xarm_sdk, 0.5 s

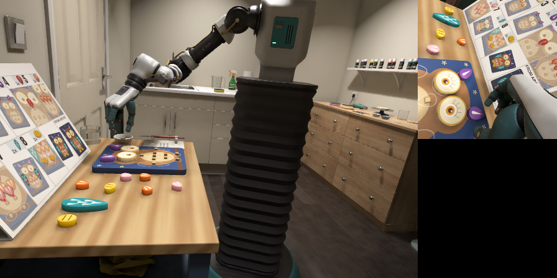R 406 -478 85, -2 -3 -100, 91 -41 -1, 22, tips 15 20 125, 15 72 125, 6 43 74, -10 40 66, -21 39 60. Base. Camera 1106 -68 305, -95 -17 -28, -20 98 9
arm.set_servo_cartesian([406.4, -478.1, 84.9, -179.4, 2.2, 66.1])
arm.set_gripper_position(197)
arm.move_thumb(15.1, 20.5, 124.6)
arm.move_index(15.3, 72.4, 125.1)
arm.move_middle(6.2, 43.1, 74.1)
arm.move_ring(-9.8, 40.4, 65.8)
arm.move_little(-21.1, 39.3, 59.6)
base.move(0.0, 0.0, 0.0)

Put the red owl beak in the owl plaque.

arm.set_servo_cartesian([415.7, -597.4, 79.7, -180.1, 3.8, 34.8])
arm.set_gripper_position(200)
arm.move_thumb(15.2, 20.3, 124.7)
arm.move_index(15.1, 72.5, 125.1)
arm.move_middle(6.1, 43.1, 74.2)
arm.move_ring(-9.9, 40.4, 65.6)
arm.move_little(-20.8, 39.3, 59.7)
